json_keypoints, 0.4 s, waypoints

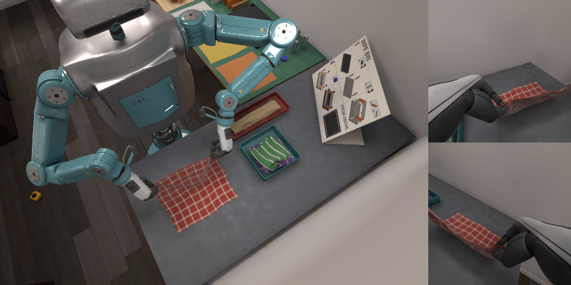R 390 -148 940, -11 32 -94, 99 1 -12, 0, tips 14 42 122, 17 52 125, 6 45 63. L 389 106 943, -10 -53 -84, -99 -1 13, 0, tips 14 -44 123, 17 -53 125, 6 -45 63. Base. Camera 719 -42 1781, -40 19 -90, 52 86 -5
{"right": {"points": [404.1, -185.6, 1053.4, 380.4, -147.8, 941.5, 400.2, -147.7, 939.1], "thumb": [14.1, 42.3, 121.9], "index": [17.2, 52.0, 124.5], "middle": [6.2, 45.0, 62.6]}, "left": {"points": [401.3, 169.6, 1043.8, 379.0, 105.9, 944.1, 398.8, 106.1, 941.6], "thumb": [14.2, -43.8, 122.6], "index": [17.0, -53.4, 124.7], "middle": [6.3, -44.7, 62.9]}, "base": [0.0, 0.0, 0.000]}

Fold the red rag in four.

{"right": {"points": [387.8, -184.8, 1045.3, 362.0, -148.1, 933.5, 381.8, -147.9, 930.8], "thumb": [17.6, 61.1, 113.4], "index": [20.9, 30.0, 113.0], "middle": [6.2, 44.9, 62.9]}, "left": {"points": [384.6, 169.7, 1035.2, 361.0, 105.9, 935.9, 380.8, 106.1, 933.1], "thumb": [18.2, -63.1, 113.2], "index": [20.8, -31.0, 113.5], "middle": [6.3, -44.0, 63.5]}, "base": [-0.1, 0.0, 0.000]}
